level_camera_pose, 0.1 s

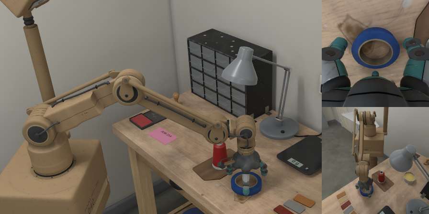R 194 1146 1382, 0 100 0, 17 0 99, 123, tips 0 -72 120, 62 36 120, -62 36 120. Camera 2067, -5 51 86, 99 11 0
R548786596500600500517500599123t500500500i500500500m500500500

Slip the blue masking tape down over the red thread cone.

R548789596500600500517500599115t500504500i496498500m504498500
